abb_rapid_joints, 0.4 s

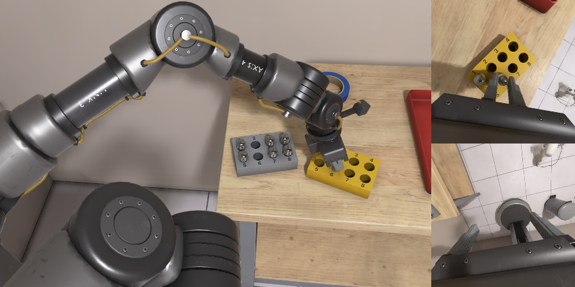R joints 140 -15 -112 79 -62 54 -172, 448 90 329, 0 0 -100, 0 -100 0, 110. L joints -66 140 23 70 -32 18 142, 659 543 69, 33 8 -94, 24 -97 0, 21. Torso joints 668. Camera 499 -39 882, -12 60 -79, 99 11 -6
T_ROB_R: MoveAbsJ [140.2,-14.7,-112.3,79.1,-62.0,54.0,-172.1], vmax, fine, tool0;
T_ROB_R: g_MoveTo 110.0;
T_ROB_L: MoveAbsJ [-66.0,139.5,23.5,70.4,-31.6,17.5,142.1], vmax, fine, tool0;
T_ROB_L: g_MoveTo 20.8;
Set_torso [668.2];

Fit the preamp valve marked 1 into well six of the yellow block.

T_ROB_R: MoveAbsJ [140.2,-14.9,-112.4,78.9,-62.0,54.2,-172.2], vmax, fine, tool0;
T_ROB_L: MoveAbsJ [-66.8,141.7,17.8,70.5,-25.0,18.1,146.3], vmax, fine, tool0;
T_ROB_L: g_MoveTo 15.0;
